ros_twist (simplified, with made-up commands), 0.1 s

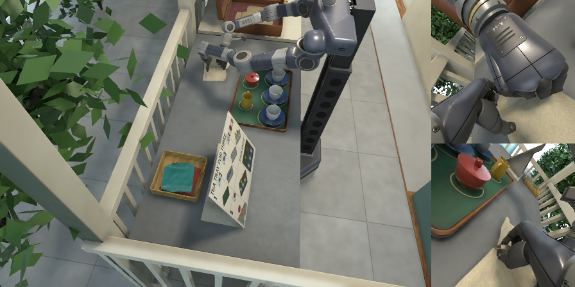R 509 -90 15, 10 1 -99, -4 100 1, 0, tips 16 39 123, 16 55 124, 7 45 63, -10 43 56, -22 42 51. L 607 -94 15, 6 0 -100, -6 100 0, 46, tips 15 -5 125, 15 -90 126, 6 -44 72, -10 -40 64, -21 -40 58. Base. Camera 288 1349 1270, 11 -56 -82, -98 -19 0

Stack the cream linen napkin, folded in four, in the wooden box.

right_twist: {linear: {x: 0.000, y: 0.000, z: 0.000}, angular: {x: 0.00, y: 0.00, z: 0.00}}
right_gripper: {position: 0.000}
right_thumb: {thumb_x: 0.000, thumb_y: 0.000, thumb_z: 0.000}
right_index: {index_x: 0.000, index_y: 0.000, index_z: 0.000}
right_middle: {middle_x: 0.000, middle_y: 0.000, middle_z: 0.000}
right_ring: {ring_x: 0.000, ring_y: 0.000, ring_z: 0.000}
right_little: {little_x: 0.000, little_y: 0.000, little_z: 0.000}
left_twist: {linear: {x: -0.005, y: -0.007, z: -0.001}, angular: {x: 0.00, y: 0.00, z: 0.00}}
left_gripper: {position: 0.037}
left_thumb: {thumb_x: 0.000, thumb_y: 0.000, thumb_z: 0.000}
left_index: {index_x: 0.000, index_y: 0.000, index_z: 0.000}
left_middle: {middle_x: 0.000, middle_y: -0.001, middle_z: -0.023}
left_ring: {ring_x: 0.000, ring_y: -0.005, ring_z: -0.016}
left_little: {little_x: 0.000, little_y: 0.000, little_z: 0.000}
cmd_vel: {linear: {x: 0.000, y: 0.000}, angular: {z: 0.00}}
